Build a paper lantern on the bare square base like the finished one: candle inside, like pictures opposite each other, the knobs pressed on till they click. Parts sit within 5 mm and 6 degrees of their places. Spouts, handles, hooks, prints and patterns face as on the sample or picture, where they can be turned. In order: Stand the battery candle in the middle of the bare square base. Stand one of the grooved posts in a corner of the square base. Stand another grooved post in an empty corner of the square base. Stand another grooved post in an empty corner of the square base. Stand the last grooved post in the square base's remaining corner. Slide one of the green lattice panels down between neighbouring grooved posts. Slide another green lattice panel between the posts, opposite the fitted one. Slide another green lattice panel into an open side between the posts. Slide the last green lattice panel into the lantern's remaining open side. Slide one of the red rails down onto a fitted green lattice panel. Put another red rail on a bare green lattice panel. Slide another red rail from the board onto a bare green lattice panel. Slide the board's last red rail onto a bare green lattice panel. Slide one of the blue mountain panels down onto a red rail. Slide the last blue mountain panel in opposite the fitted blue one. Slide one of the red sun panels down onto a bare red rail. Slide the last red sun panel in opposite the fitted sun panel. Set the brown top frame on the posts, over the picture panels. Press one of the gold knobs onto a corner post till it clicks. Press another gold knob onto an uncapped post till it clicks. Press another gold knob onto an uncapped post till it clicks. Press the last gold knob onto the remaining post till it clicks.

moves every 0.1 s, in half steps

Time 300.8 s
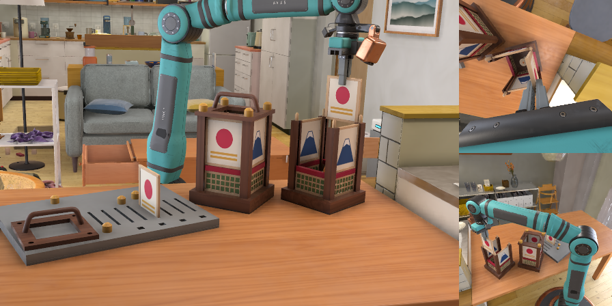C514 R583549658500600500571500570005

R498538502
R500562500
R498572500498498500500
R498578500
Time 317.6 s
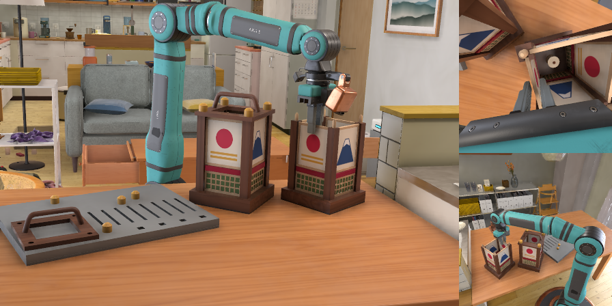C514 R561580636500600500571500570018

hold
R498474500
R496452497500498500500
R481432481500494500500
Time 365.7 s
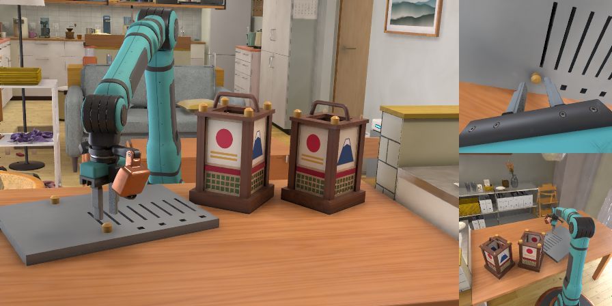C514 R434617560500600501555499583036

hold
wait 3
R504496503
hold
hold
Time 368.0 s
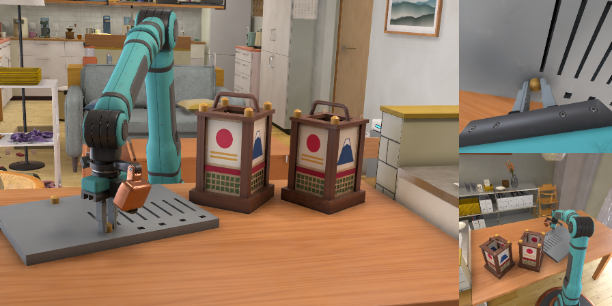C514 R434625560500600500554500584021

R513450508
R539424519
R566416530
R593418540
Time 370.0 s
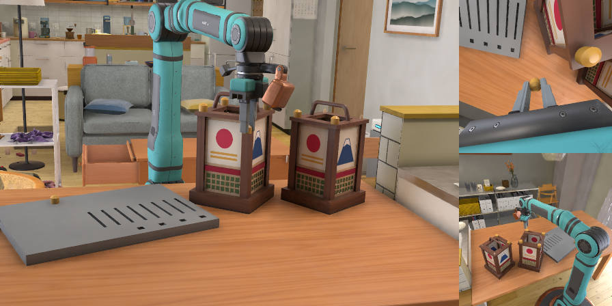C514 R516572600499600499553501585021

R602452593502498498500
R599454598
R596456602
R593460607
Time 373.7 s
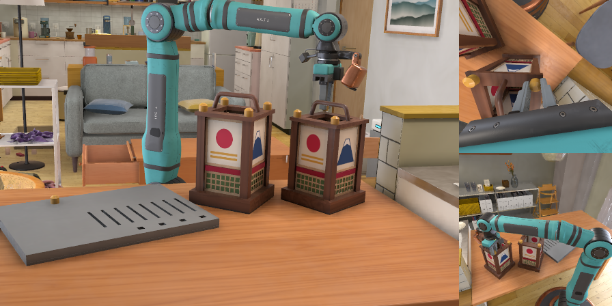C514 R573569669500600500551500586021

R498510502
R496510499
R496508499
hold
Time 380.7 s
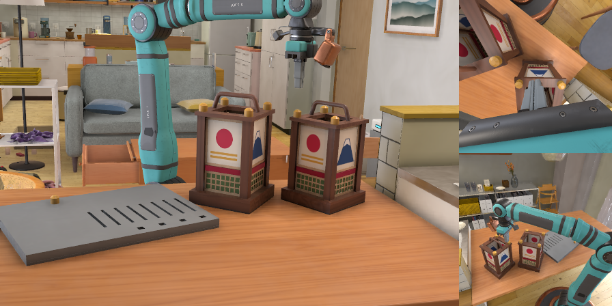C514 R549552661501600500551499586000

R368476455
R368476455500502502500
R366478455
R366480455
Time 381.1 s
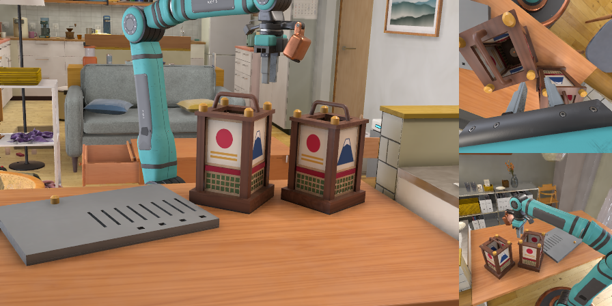C514 R527548653501600501552499585036

R366484455
R366488455
R366494455
R366500455
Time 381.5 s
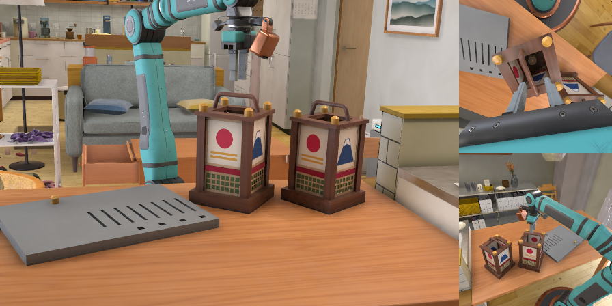C514 R505547646501600501552499585036

R366506455498502502500
R366510455
R368516455
R368522455
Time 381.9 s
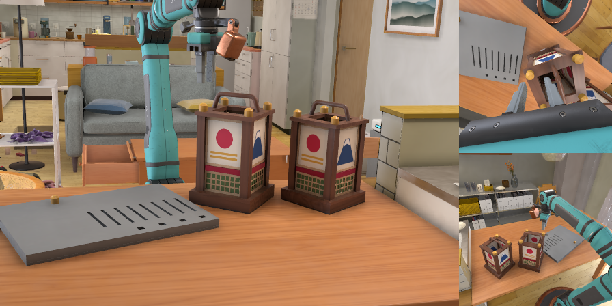C514 R483549638501600500553499585036

R370528455
R370534455
R370538455500502502500
R372542456
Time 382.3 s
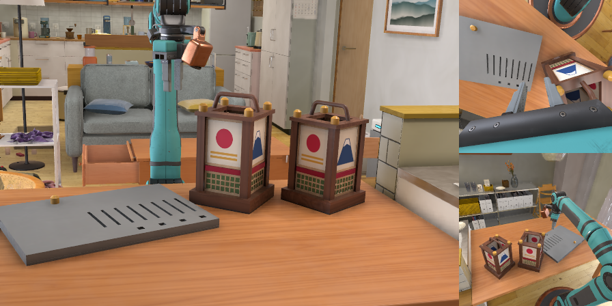C514 R462554631501600500553499585036

R372548456
R373552458
R375556458
R377560459
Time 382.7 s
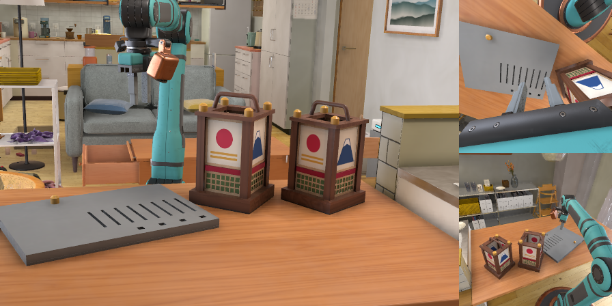C514 R441563624501600500554499584036

R379562459
R379564459
R379564459500502502500
R379564459
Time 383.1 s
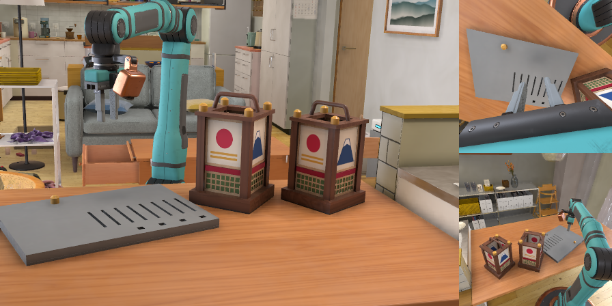C514 R421574617501600500554499584036

R381566459
R383568460
R389576461
R397586464
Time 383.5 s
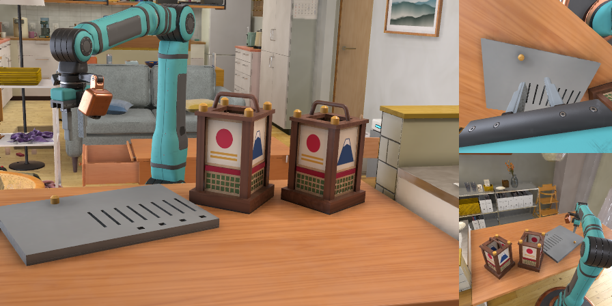C514 R402585610501600500554499584036

R414602471
R433614478
R458622487
R477618492
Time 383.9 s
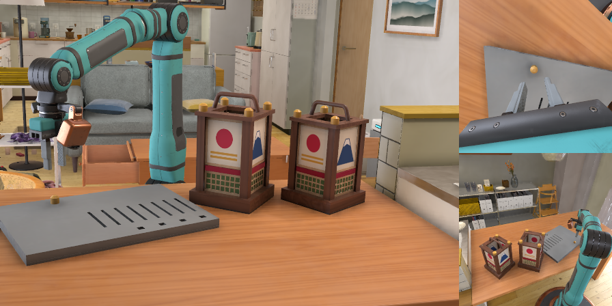C514 R391604607501600500554499584036

R490598498
R498572502
R500542502
hold
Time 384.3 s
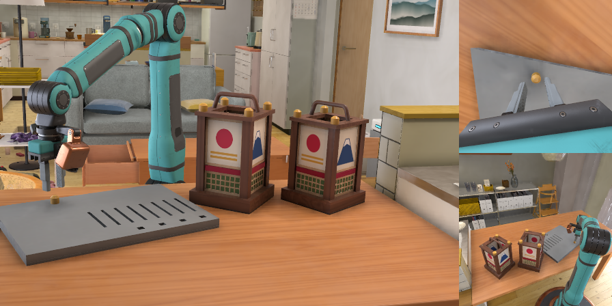C514 R391616606501600500554500584036

hold
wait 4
R504498503
hold
hold
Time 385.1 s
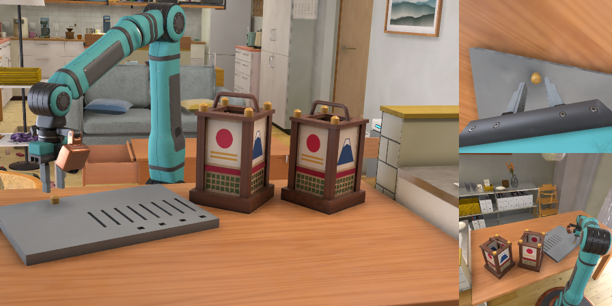C514 R391617606501600500554500584036

hold
hold
R501514504500502502500
R501530504
R501542504
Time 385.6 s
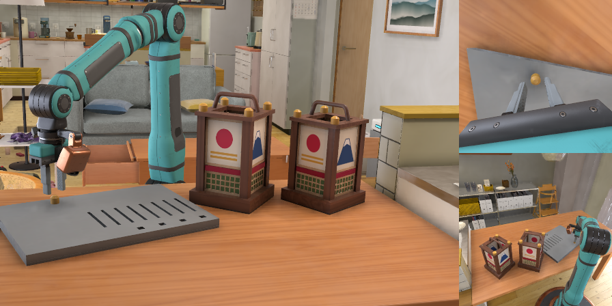C514 R391619606500600500555500584036

R502538502
R502526502
hold
R500502502498500500500
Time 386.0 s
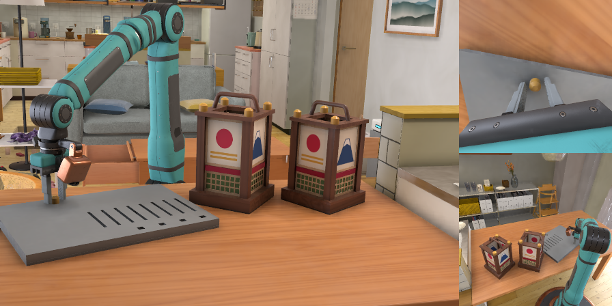C514 R391625607500600500555500584036

hold
hold
hold
R502496502500500500464
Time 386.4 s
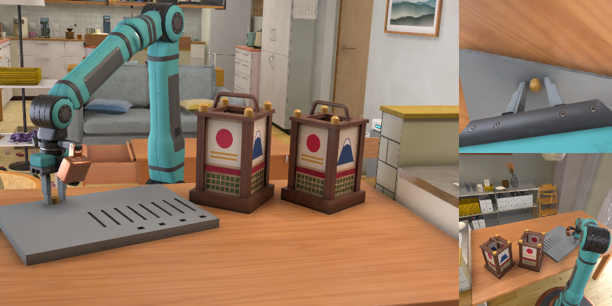C514 R391625606500600500555500584036

hold
hold
hold
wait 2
R502474502
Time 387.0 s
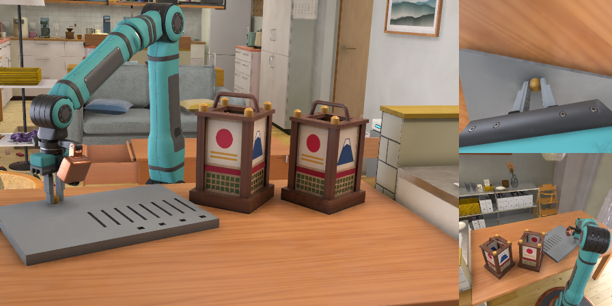C514 R391625607500600500555500584022

R508450501
R526420502
R548404502
R579404499
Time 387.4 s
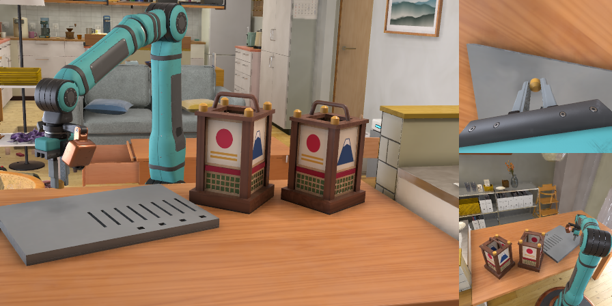C514 R396612606500600500555501584022

R602410497
R616422498
R622424499
R624426499
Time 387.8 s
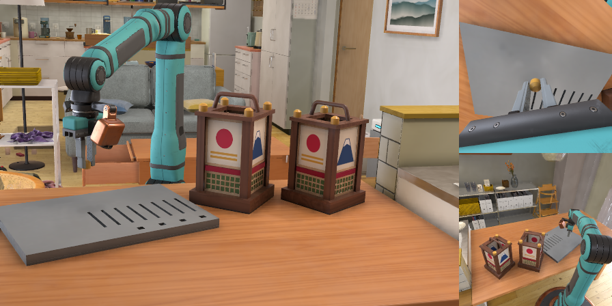C514 R415599606499600500555501583022

R626426499500498498500
R624428497
R624428497
R624428499
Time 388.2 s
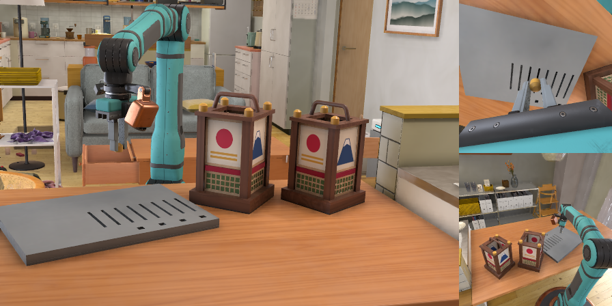C514 R436587605499600500554501584022

R624428499
R626428501
R628430502
R627432504
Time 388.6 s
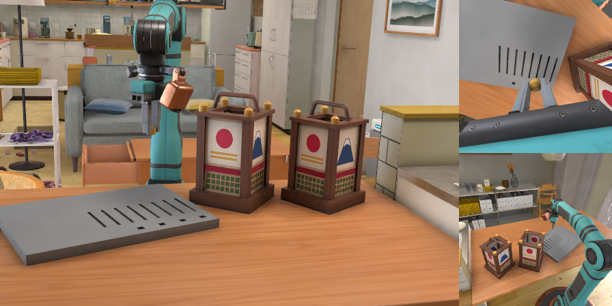C514 R456575604499600500554501584022

R629436506
R630440510500498498500
R632444512
R633448517
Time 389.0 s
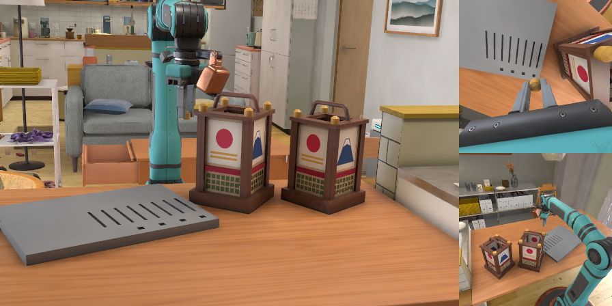C514 R478565606499600500554501584022

R633450519
R634454523
R635458527
R637462532
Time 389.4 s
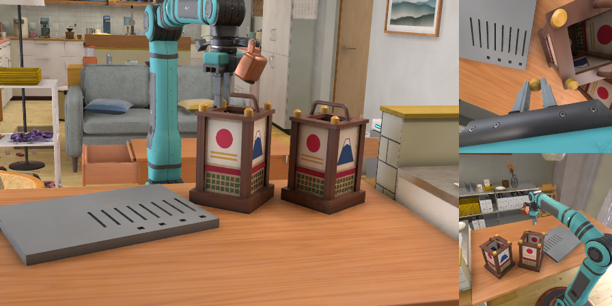C514 R500558609499600500554501584022

R636468535500498498500
R635474539
R635478543
R634482547
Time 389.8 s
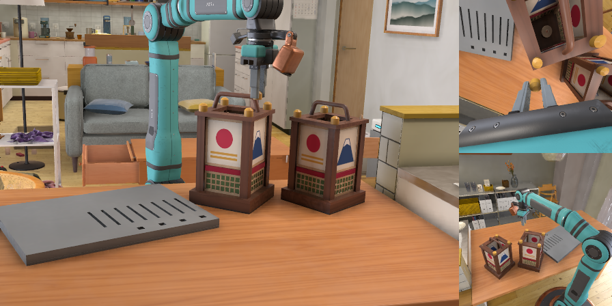C514 R523553615499600500553501585022

R634486549
R635494554
R633498555
R632500559
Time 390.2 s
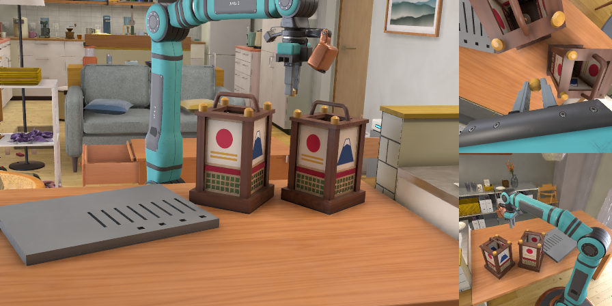C514 R545552624499600500553501585022

R630502561
R630504561500498498500
R630506561
R630504561
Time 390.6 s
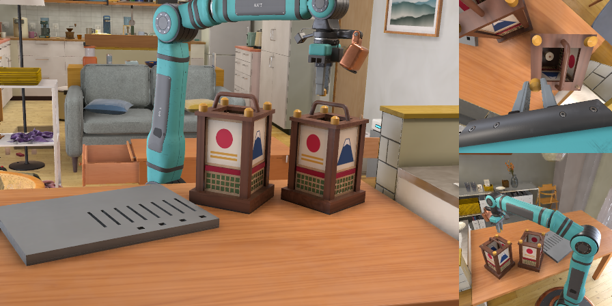C514 R567553634500600499552501585022

R630506561
R628508560
R620514557
R597530547
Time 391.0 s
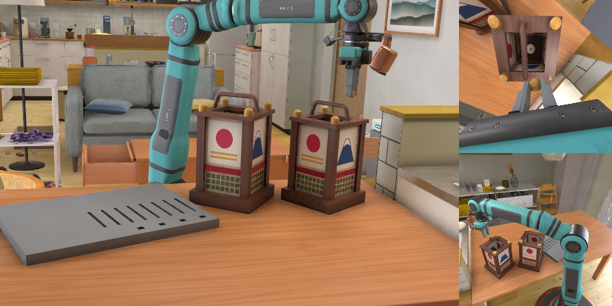C514 R588555643500600499552501585022

R569548534
R539558521
R516554511500498500500
R505534505
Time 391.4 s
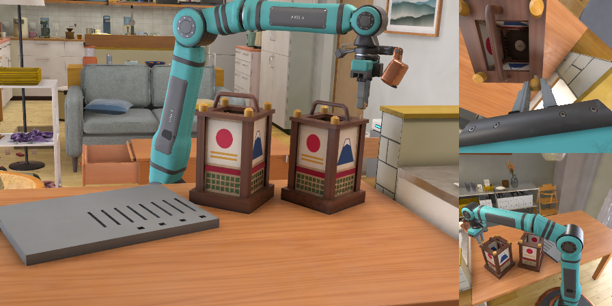C514 R595564647500600500552500586022

hold
R498504500
hold
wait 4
R494496499
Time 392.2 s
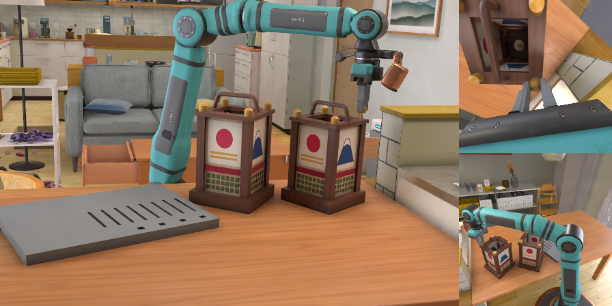C514 R595565647500600500551501586022

hold
hold
hold
hold
R498500502
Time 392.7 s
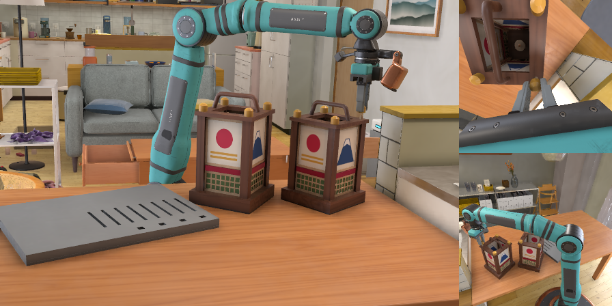C514 R595565647500600500551501586022

R499504504
R499508504
R499510504
R498510502
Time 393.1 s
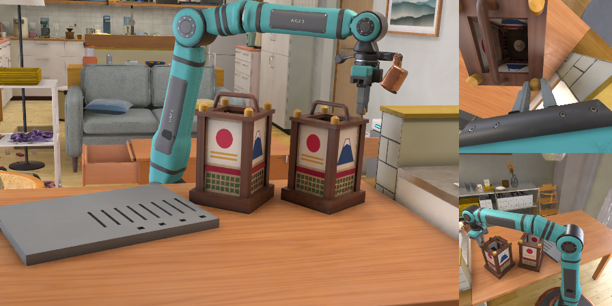C514 R595567647500600499551501586022

R498510502
R498510502500502498500
R498512502
R496512499
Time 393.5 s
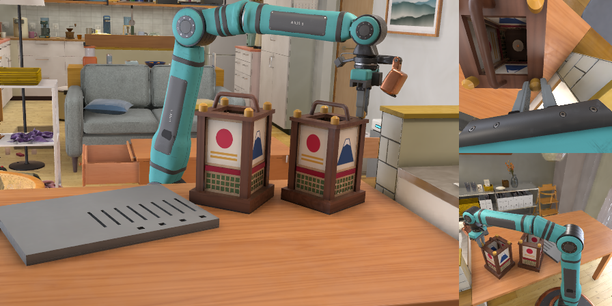C514 R595569647500600500552500585022

R496510499500500500500
R496508499
R498508502
hold
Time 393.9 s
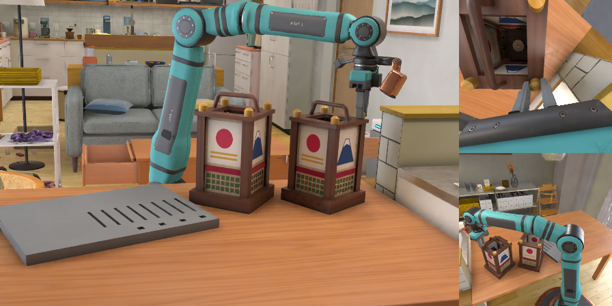C514 R595570647500600499552500585022

R498498502
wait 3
R498496502
hold
hold
R496494499
R494494497
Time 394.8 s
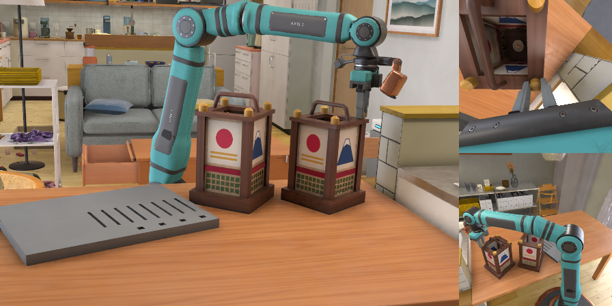C514 R595570647500600500552500585022

hold
R496494499500500500515
hold
hold
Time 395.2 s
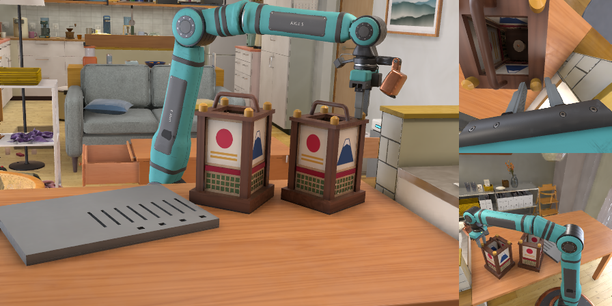C514 R595569646500600500552500585037

hold
hold
hold
R498478502
R498456502
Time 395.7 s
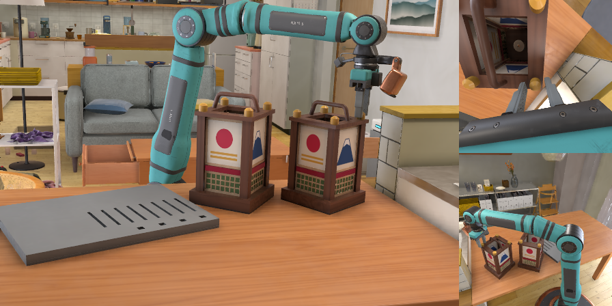C514 R595568647500600500552500585037

R498426502
R496406501
R496396501
R496398501
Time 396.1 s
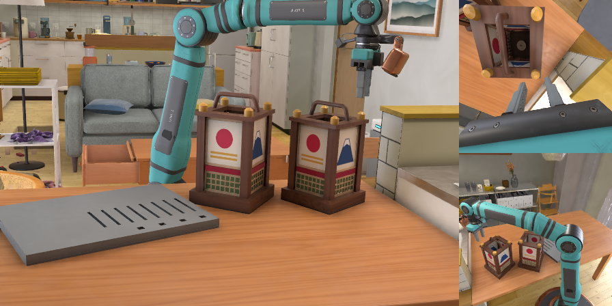C514 R595553647500600500552500585037

R498416500
R498438500500500500540
R498464500500500500540
R498480502500500500540
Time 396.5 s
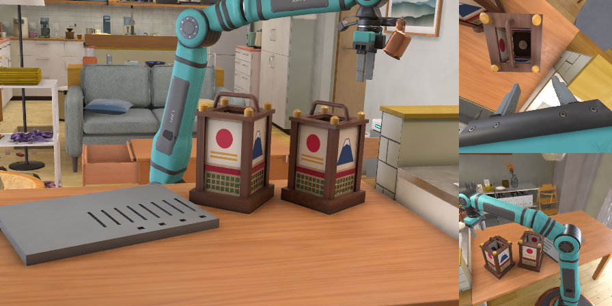C514 R595544646500600500552500585075

R496492501500500500540
R498496502500500500528
hold
hold
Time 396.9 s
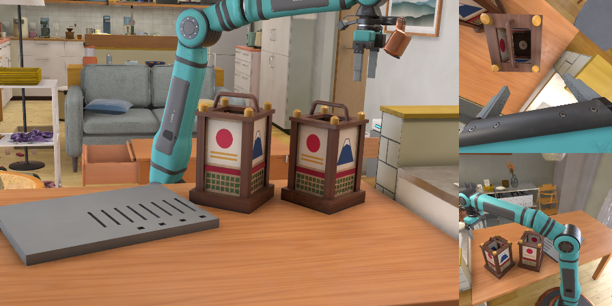C514 R595543647500600500552500585110

hold
hold
hold
hold
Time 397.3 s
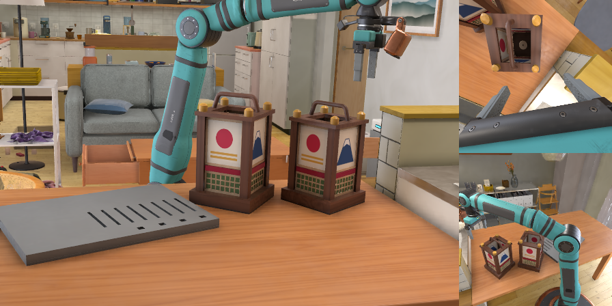C514 R595543647500600500552500585110

hold
hold
hold
hold
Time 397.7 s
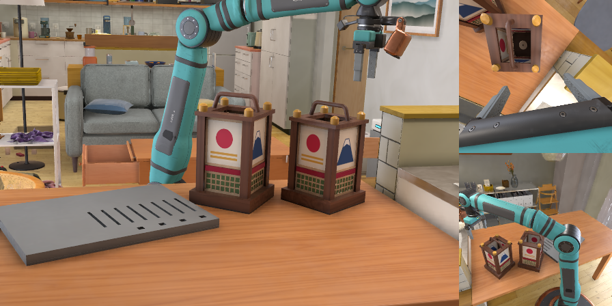C514 R595543647500600500552500585110

done
